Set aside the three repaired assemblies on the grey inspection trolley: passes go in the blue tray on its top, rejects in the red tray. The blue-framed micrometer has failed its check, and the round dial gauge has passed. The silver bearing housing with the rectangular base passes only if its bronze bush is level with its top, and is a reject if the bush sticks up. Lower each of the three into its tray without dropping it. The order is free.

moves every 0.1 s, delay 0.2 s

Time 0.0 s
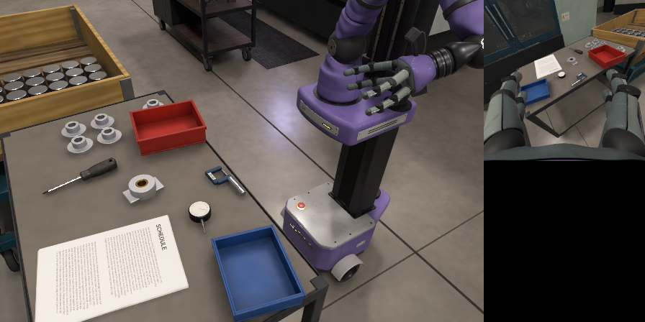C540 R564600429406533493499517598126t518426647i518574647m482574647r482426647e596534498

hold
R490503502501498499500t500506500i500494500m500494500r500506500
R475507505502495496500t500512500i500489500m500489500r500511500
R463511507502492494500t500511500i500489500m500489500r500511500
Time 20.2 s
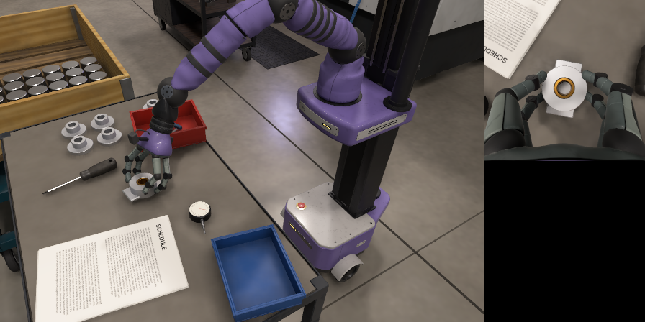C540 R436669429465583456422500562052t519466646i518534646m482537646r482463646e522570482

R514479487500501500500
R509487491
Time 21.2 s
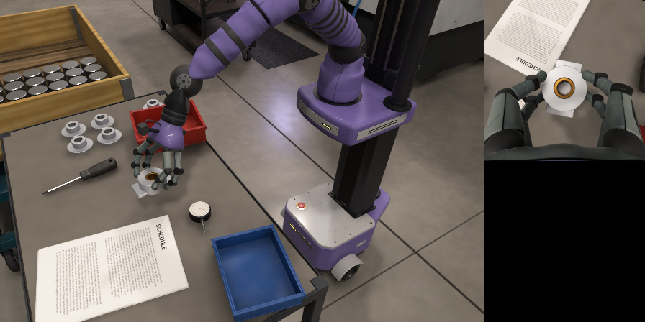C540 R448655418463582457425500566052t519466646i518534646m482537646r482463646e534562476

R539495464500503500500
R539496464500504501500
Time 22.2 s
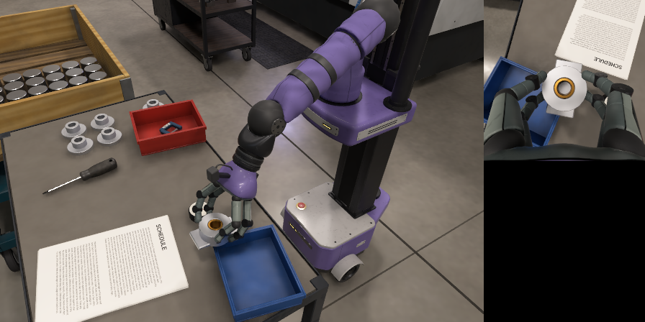C540 R489653378458582462434500575052t519466646i518534646m482537646r482463646e572571453

R535507466500503500500
R528515474500503501500
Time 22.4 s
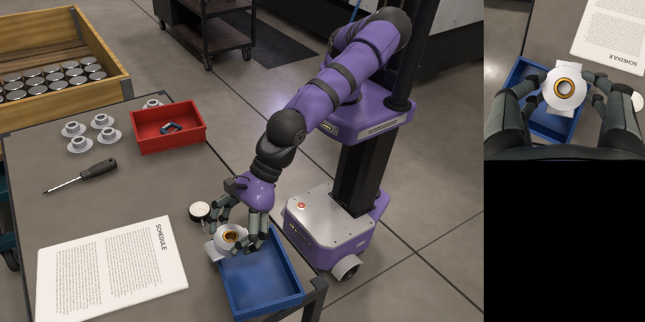C540 R497653370457583464436500577052t519466646i518534646m482537646r482463646e579576450

R519523483i501466489m501463488r501538488
R509526492499501500500i501466489m501463488r501538488
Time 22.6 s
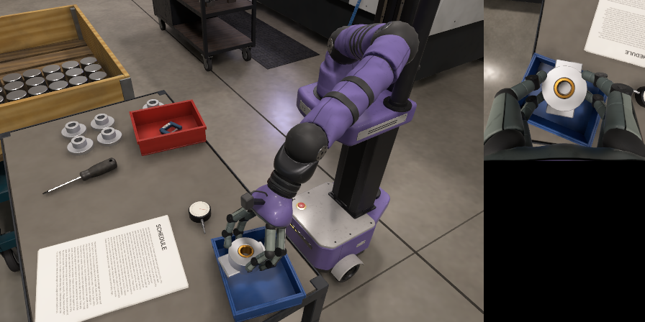C540 R504656362456583465437500578052t519466646i518534646m482537646r482463646e583583447

R502524498i501466489m501463488r501538488
R500518500i501466489m501463488r501538488
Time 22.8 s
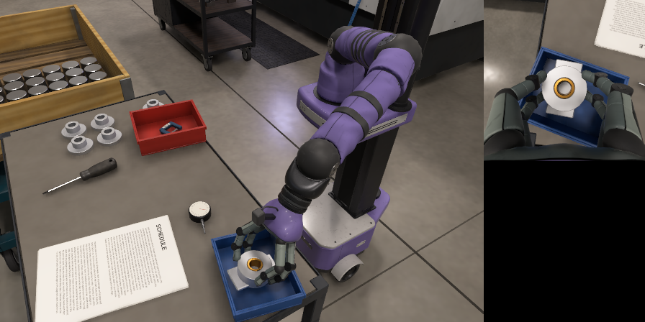C540 R508662359455582465438500579052t519466646i518534646m482537646r482463646e586588445

R500512501i501466489m501463488r501538488
R501505501i501466489m501463488r501538488
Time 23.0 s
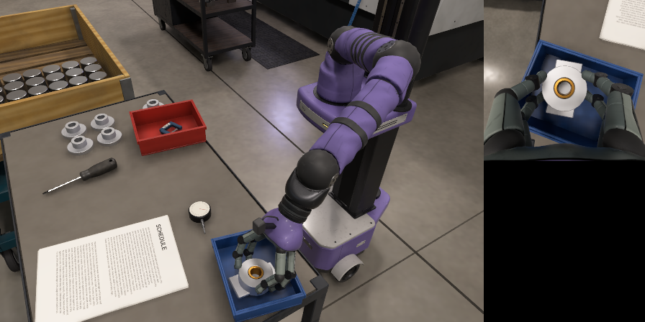C540 R508667359455582465439500579052t519466646i518534646m482537646r482463646e586592444

Ri501466488m501463488r501538488
hold
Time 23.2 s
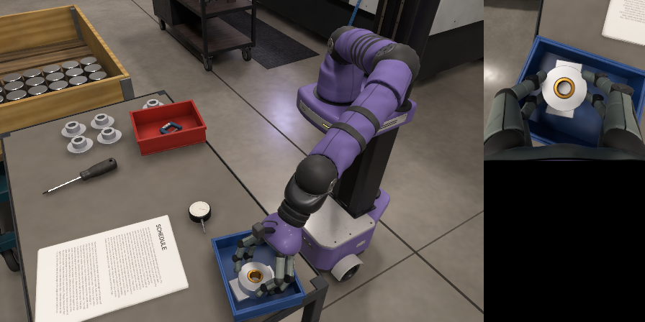C540 R508669359455582465439500579052t519467646i518534646m482537646r482462646e586593443

Rr500537489
R500501500t499517496i500473493m500472493r500529493
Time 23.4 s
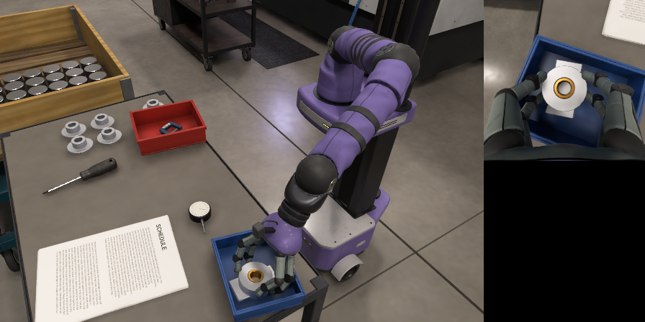C540 R508669359455582465439500579052t519466646i518534646m482537646r482463646e586593443

Rt500506499i500491499m500490499r500510499
Rt500499500i500501500m500501500r500500501
Ri500501500r500499500
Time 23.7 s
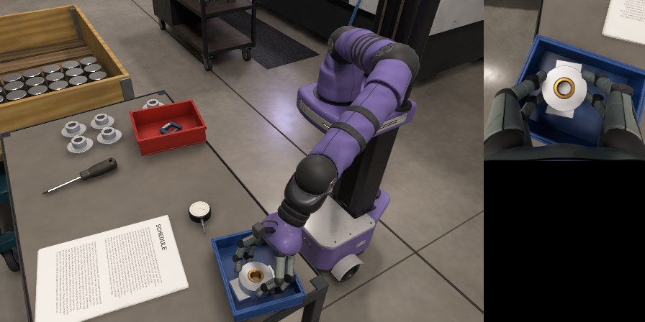C540 R508670359456583465439500579052t519466646i518534646m482537646r482462646e585593443

Rt500498500i500501500m500502500r500499500
Rt500498500i500501500m500501500r500498500
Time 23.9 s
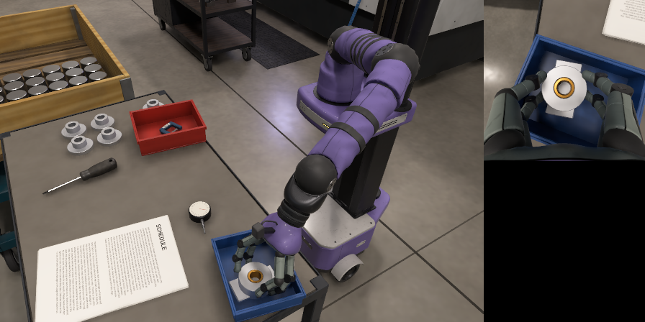C540 R508670359456583465439500579054t520466646i518536647m482538646r482461646e585593443

Rt500494500i500505500m500505500r500495500
Rt499491500i500508500m500507500r500492500
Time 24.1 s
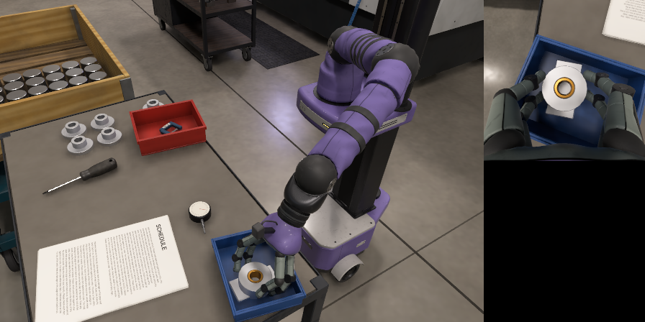C540 R508670359456582465439501579057t520464646i518537646m482540646r482461646e585593443

Rt499494500m500505500r500491501
Ri500504500m500501500r500492501
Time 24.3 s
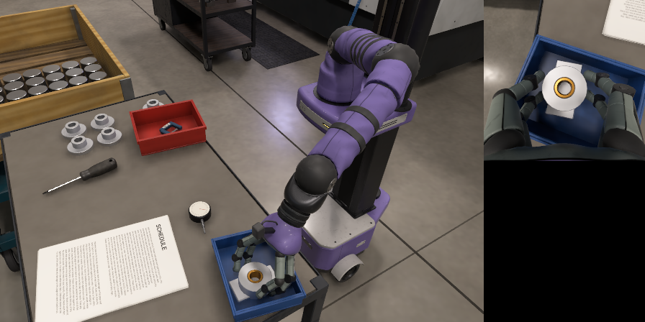C540 R508670359455582465439500579061t520462646i518538647m482541646r482460646e585593443

Ri500501500r500494501
Rr500495500
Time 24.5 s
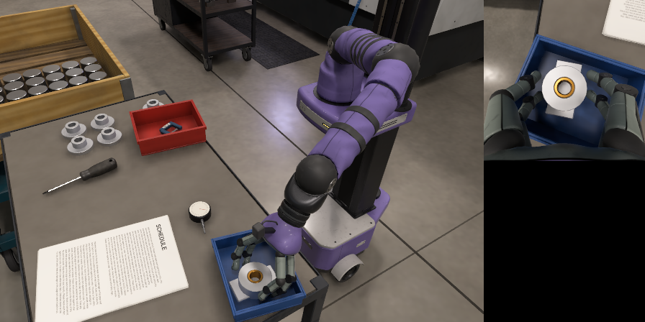C540 R508670359455582465439500579072t519456646i518544647m482545646r482456646e586593443

Ri500499500m500499500
Rr500497500
hold
R500498500t500499500i500501500m500501500r500498500
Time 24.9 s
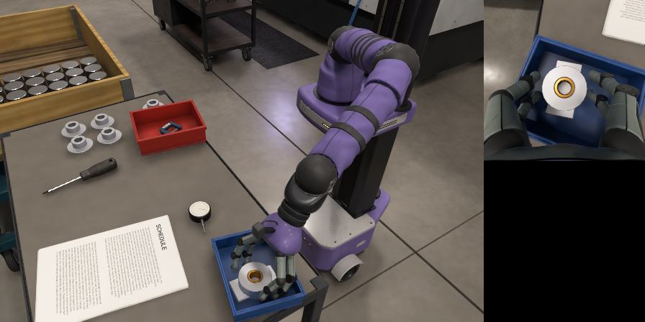C540 R508669359455582465439501579072t519456646i518544647m482545646r482451647e586593443

R499486502
R496473505500499500500r500501500
R488470517500495501500r500504500
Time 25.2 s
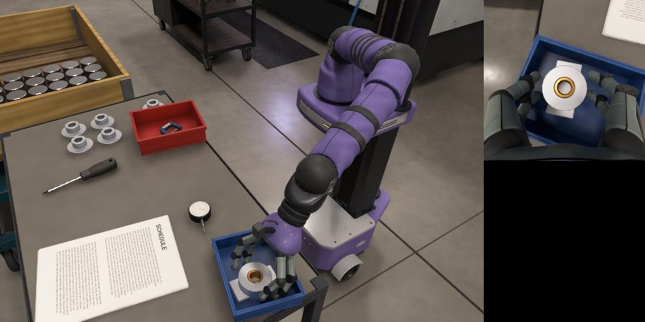C540 R508669359455582465439501579072t519456646i518544647m482545646r482451647e586593443

R479476529499492501500r500505500
R474486536498491502500
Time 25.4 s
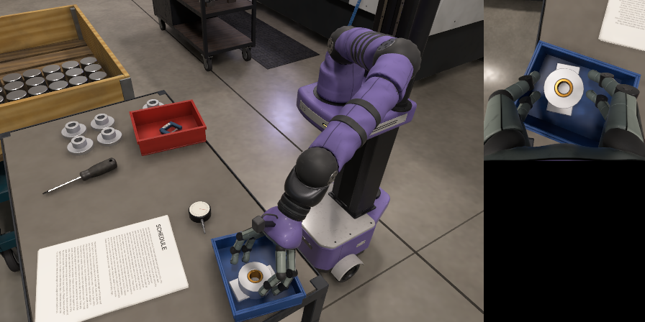C540 R507664360456582464438501579073t519455646i518545647m482545646r482450647e586589444

R471494538498492502500
R471499539498494503500
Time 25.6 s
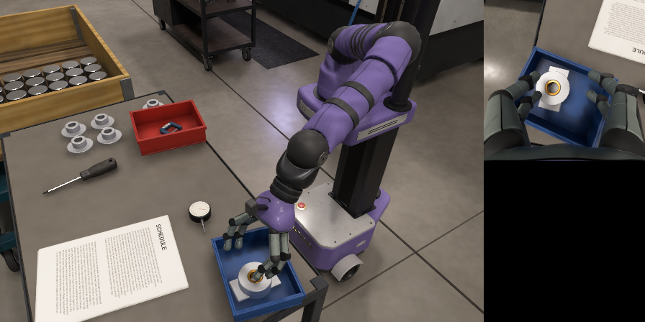C540 R503658366457582461433500575074t519455646i518545647m482545646r482453647e583580448

R471500539497496503500
R471501539497498503500
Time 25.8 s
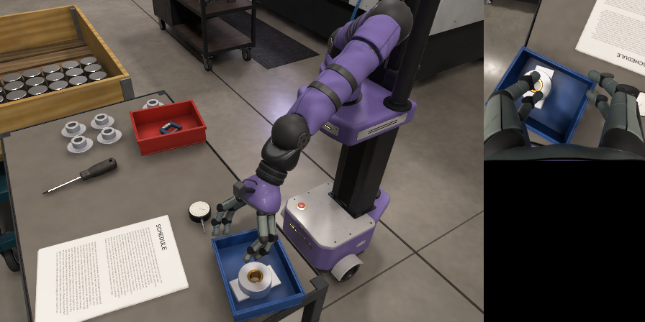C540 R497657374458580457429500570074t519455646i518545647m482545646r482454647e577571453

R471501539498499502500
R472501539498499501500
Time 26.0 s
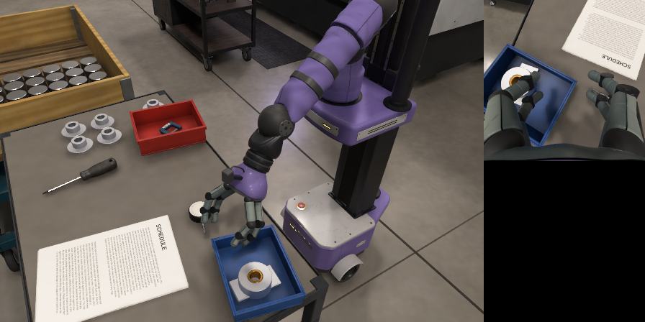C540 R490657383458578454427500568074t519455646i518545647m482545646r482455647e568563459

R473502538499499501500
R477504532499498501500
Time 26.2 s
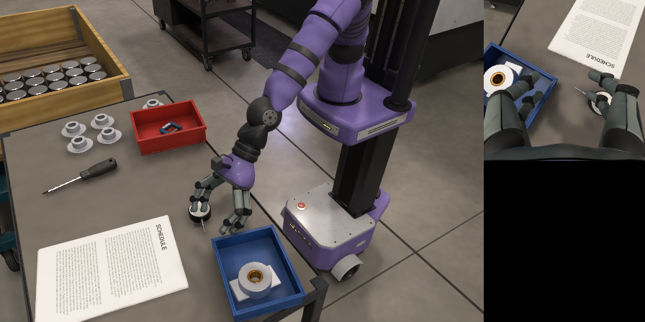C540 R484657392456576452426500568074t519455646i518545647m482545646r482455647e558558467

R484507523
R490504514
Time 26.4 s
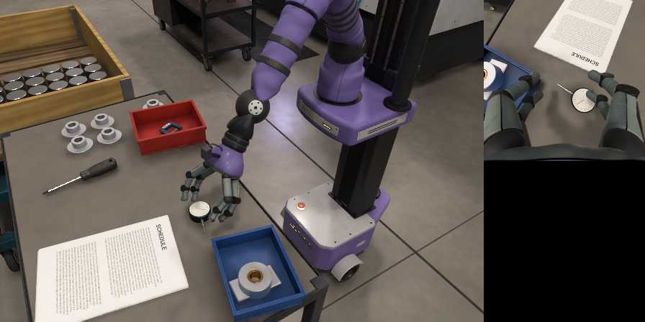C540 R478658400456575451426500567074t519455646i518545647m482545646r482455647e546554477

hold
hold
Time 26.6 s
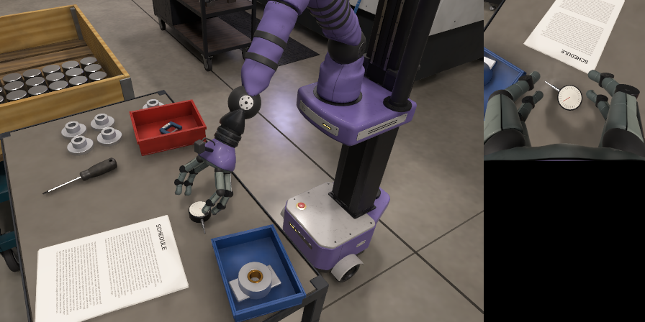C540 R474659406456575450425500566074t519455646i518545647m482545646r482455647e537554484

hold
R499509500
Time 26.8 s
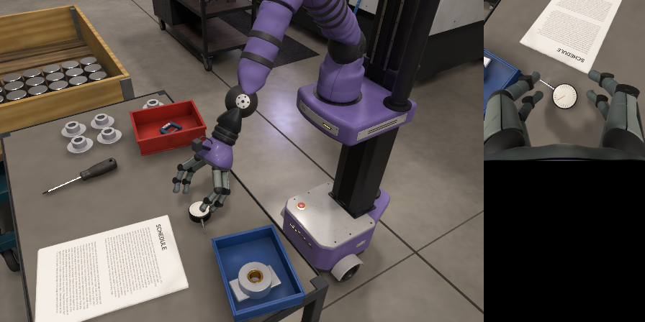C540 R473660407456575450425500566074t519455646i518545647m482545646r482455647e536554485

R500518500
R499520501
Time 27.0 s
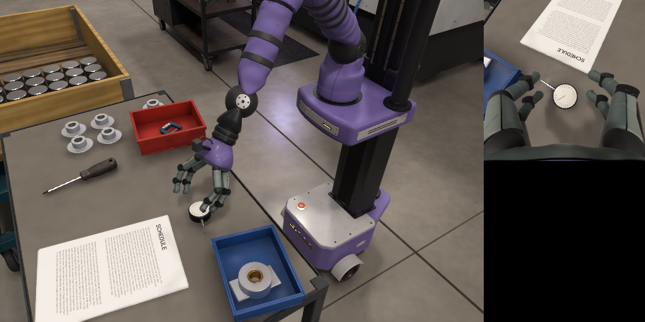C540 R473660407456575450425500566074t519455646i518545647m482545646r482455647e536554485

R500516501
R500513500
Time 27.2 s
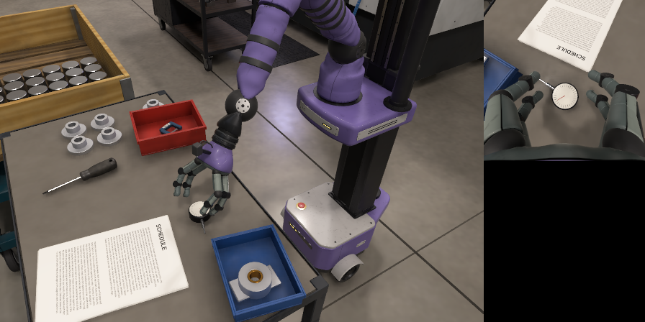C540 R473664407456575450425500566074t519455646i518545647m482545646r482455647e533556485

R500510500
hold
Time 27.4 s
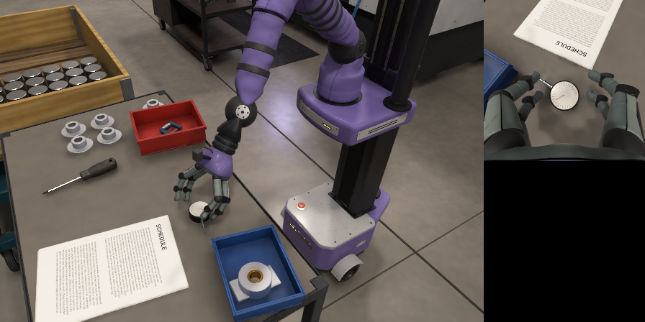C540 R473667407456575450425500566074t519455646i518545647m482545646r482455647e529559486

hold
hold
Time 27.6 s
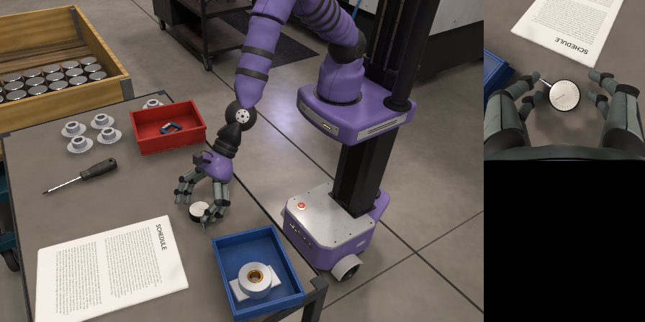C540 R473670407456575450425500566074t519455646i518545647m482545646r482455647e528560486

hold
Rt500503500i500497500m500497500r500503500
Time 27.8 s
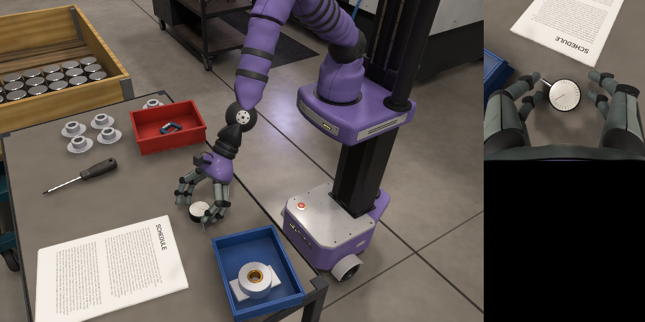C540 R473670407456575450425500566074t519455646i518545647m482545646r482455647e527560486

Rt500508500i500492500m500491500r500508500
Rt500512500i500488500m500488500r500512500
Rt500512500i500488500m500488500r500512500
Rt500512500i500488500m500488500r500512500
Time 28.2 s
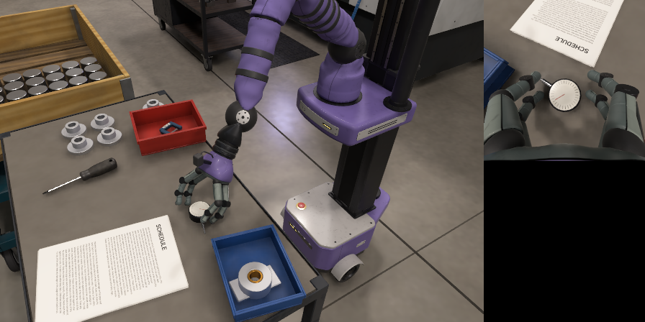C540 R473670407456575450425500566068t519458646i518542647m482543646r482457647e527560486

R500500500t500502499i500496499m500495499r500505499
Rt500507498i500487497m500484497r500516497
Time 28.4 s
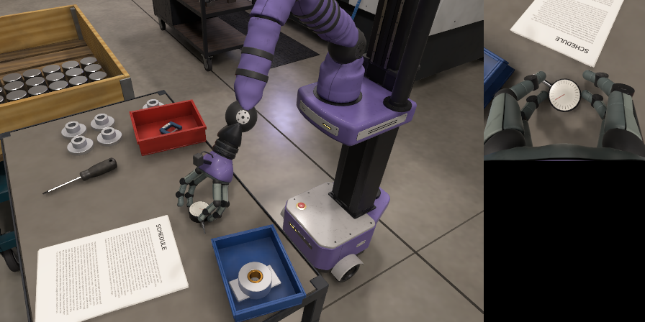C540 R473670407456575450425500566053t519466646i518535647m482535646r482465647e527560486

Rt500514495i500476492m500471491r500528491
Rt500521493i500470488m500463487r500537487
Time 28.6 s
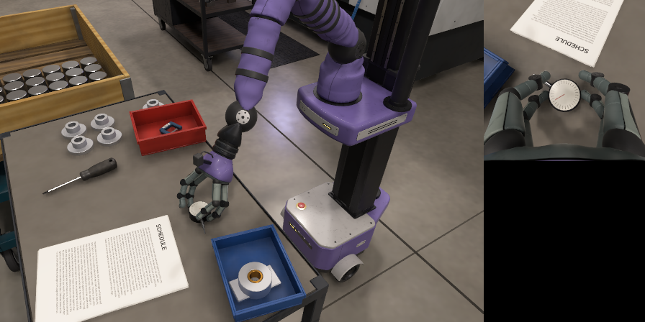C540 R473670407456575450425500566042t519472646i518529647m482534647r482466647e527560486

Ri500478491
R500498500t500504499i500495499m500469490r500531490
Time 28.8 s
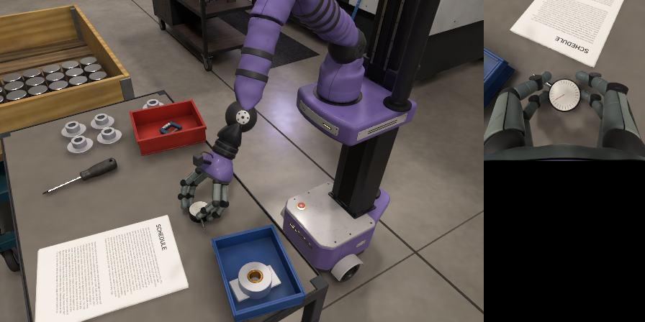C540 R473670407456575450425500566028t519476644i518521644m482533646r482467647e527560486

R500491500500499500500t500485507i500523510m500492500r500508500
R501482500m500491500r500509500
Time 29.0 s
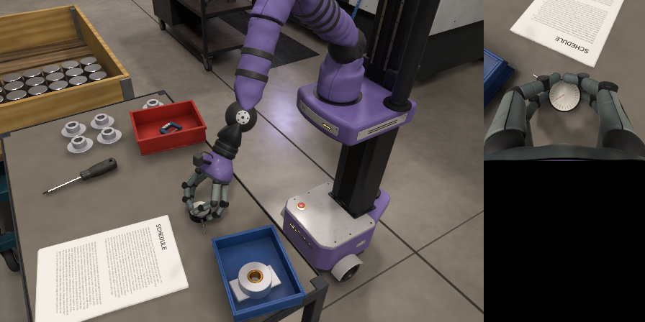C540 R473670407456575450425500566000t519489640i518503637m482533646r482467646e527560486

R503474498500497500500m500489500r500511500
R506471495500496500500m500487499r500513499
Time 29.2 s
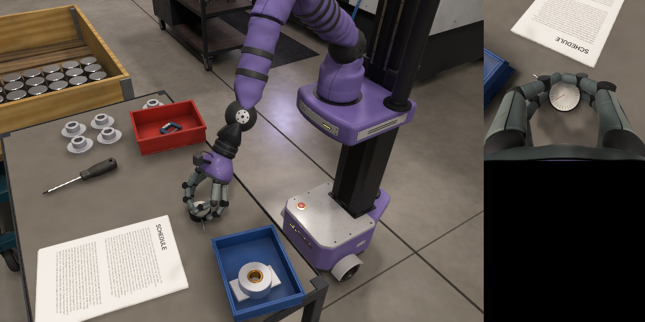C540 R473669407457575450424500566005t519486642i518507640m482533646r482467647e528560486

R503480497500497500500m500485498r500515498
Rt500499500m500484497r500516497
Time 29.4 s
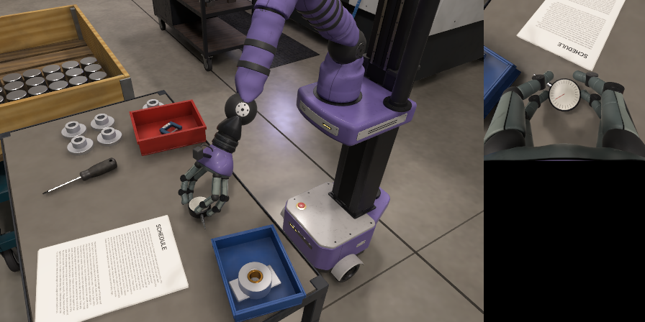C540 R474663406458575449423500564032t519475647i518523646m482534648r482466648e532556486

Rm500483497r500518496
R500499500m500482496r500519496
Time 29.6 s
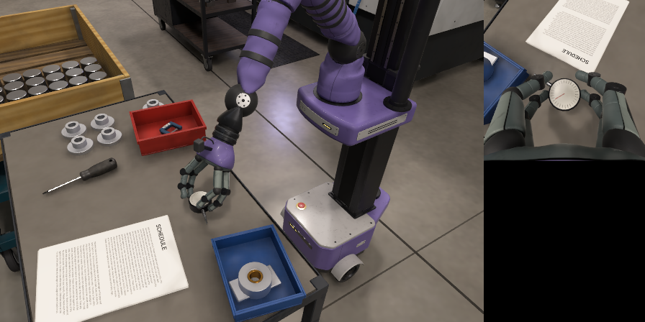C540 R475658405459575448422500562035t519475647i518525646m482533648r482466648e535554487

Rm500480496r500520495
Rm500479495r500522495
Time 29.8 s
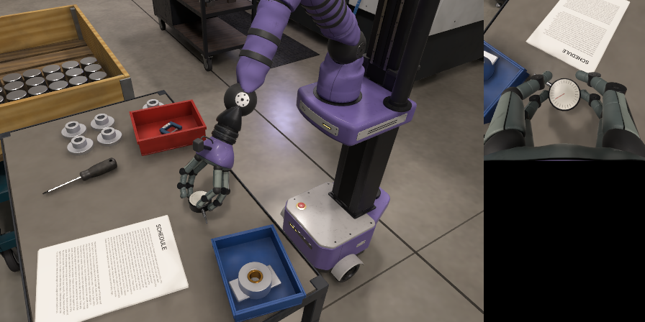C540 R474659405459575448421500562035t519474647i518525646m482533648r482466648e535554487

Rm500478495r500523494
R503495498500498500500m500476494r500524493
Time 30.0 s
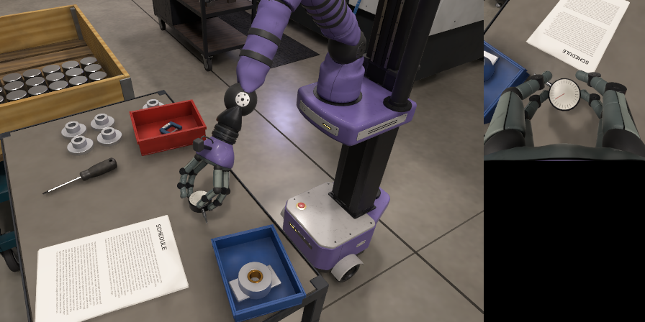C540 R474658405459575448421500562036t519474647i518525646m482533648r482467648e535554487

R508482493500494500500m500475493r500525493
R513474487500489500500m500474493r500526492
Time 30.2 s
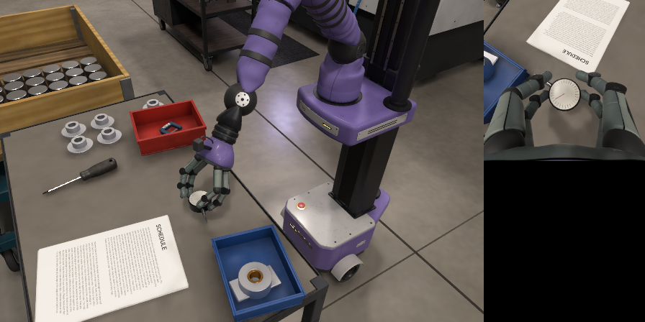C540 R475658405459575448421500562036t519474647i518525646m482533648r482467648e535554487

R518480483500485500500m500473492r500527492
R519489480500482500500m500472491r500528491
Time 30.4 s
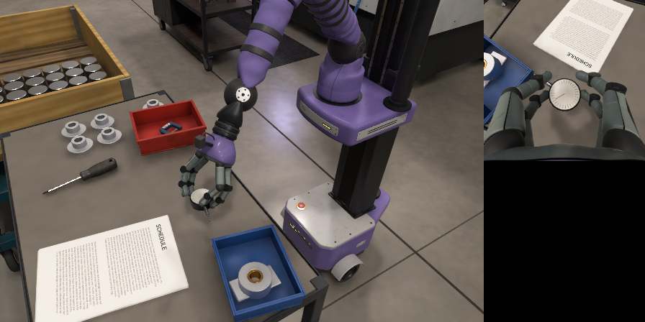C540 R477653403462575445418500557036t519474647i518525646m482533648r482467648e537552487

R519493479500481500500m500470491r500529491
R520496479500482500500m500469490r500530490
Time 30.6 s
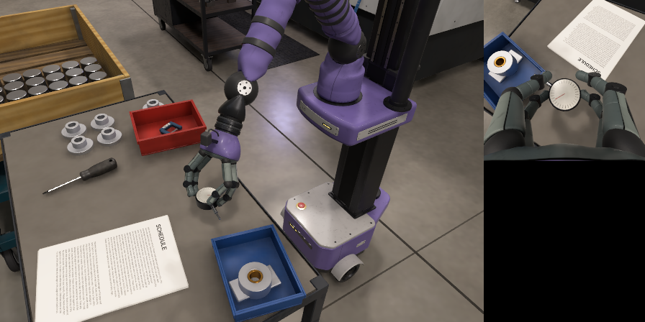C540 R481650399469575441411500546036t519474647i518525646m482533648r482467648e538550488

R521498479500482500500m500468489r500532489
R520499479500482499500m500467489r500533489
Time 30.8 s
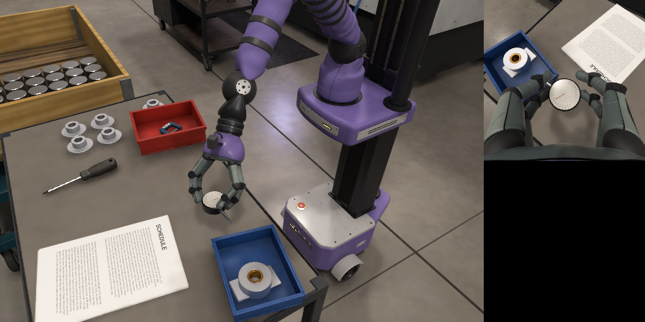C540 R486649394478575438406500533036t519474647i518525646m482533648r482467648e536551489

R520502479500482499500m500466488r500534488
R520505478499482500500m500465487r500535487
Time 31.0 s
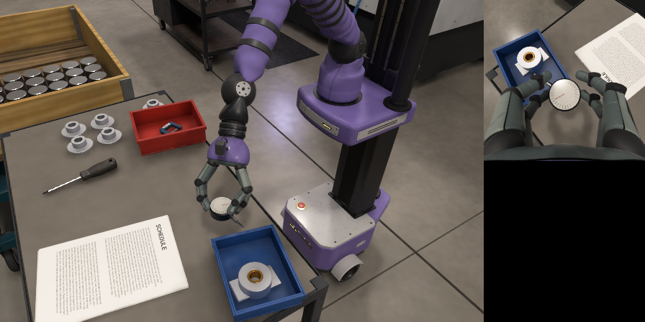C540 R491649389487575435402499519036t519474647i518525646m482533648r482467648e534553489

R520510478499481500500m500464487r500536487
R519516480500482500500m500463486r500537486
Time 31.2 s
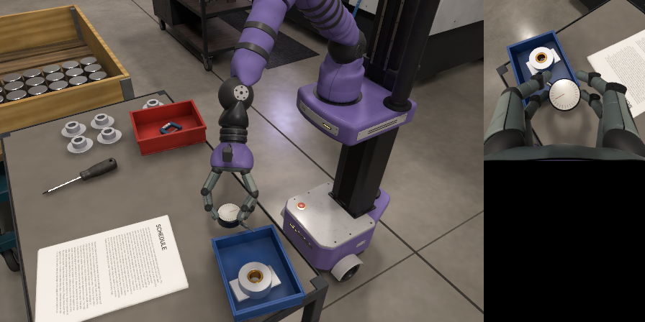C540 R495649384496575434400500506036t519474647i518525646m482533648r482467648e531556487

R517524482500485500500m500462485r500538485
R514528486500488500500r500539484
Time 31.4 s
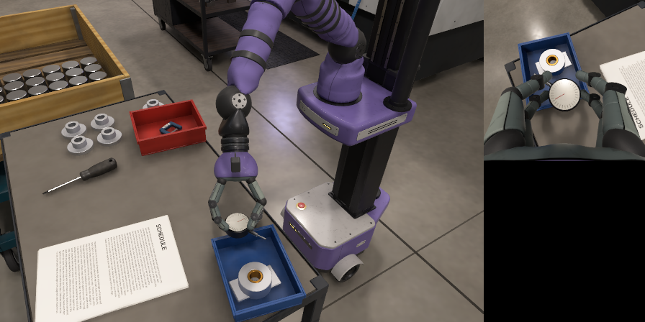C540 R500652379506575434400500491036t519474647i518525646m482533648r482467648e528560485

R509527491500493500500m500461484
R505523496499496500500m500460484r500540484
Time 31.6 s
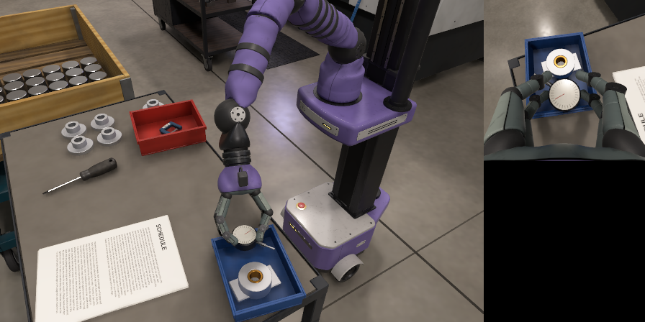C540 R503658375513575435402500481036t519474647i518525646m482532648r482467648e526566481

R502517499m500459483r500541483
R499511500
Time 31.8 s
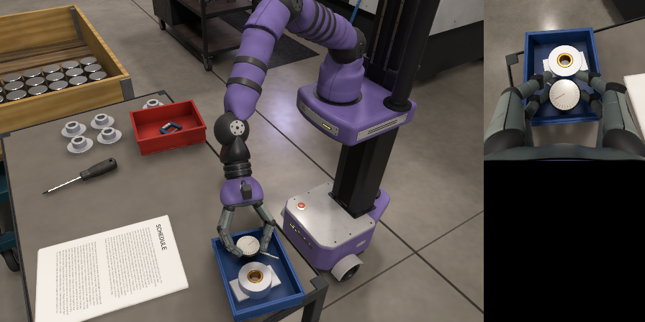C540 R505664374515575436403500476036t519474647i518525646m482533647r482467648e524571479

R500505500m500458483r500542483
hold
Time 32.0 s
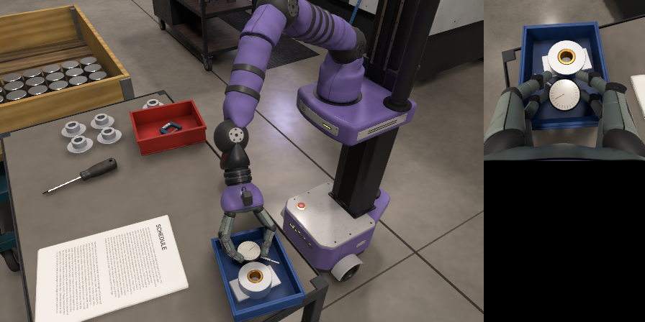C540 R505668373516575436403500475036t519474647i518525646m482532647r482467648e522574478

Rr500543483
hold
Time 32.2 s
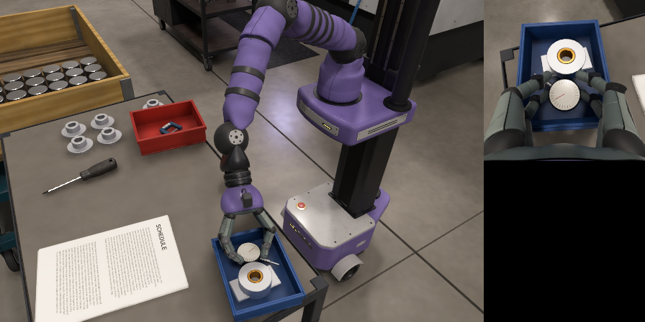C540 R505668373516575435403500475036t519474647i518525646m482532647r482467648e521575478

Rt500485500i500511500m500496499r500503499
Rm500512500r500489500
Ri500511500m500513500r500488500
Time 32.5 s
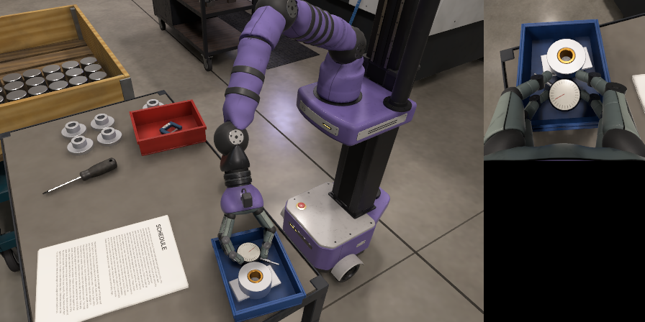C540 R505668373516575436403500475036t519474647i518526646m482533647r482467648e521575478

Ri500507500m500514500r500487500
Rm500504500r500497500
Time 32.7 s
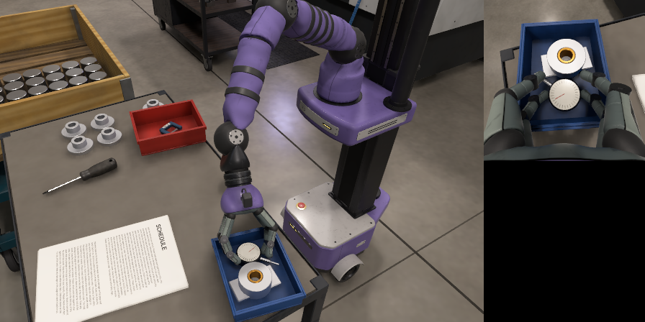C540 R505668373516575436403500475057t519461647i518534647m482537648r482463648e521575478

Rm500497499r500503499
Rm500494499r500506499
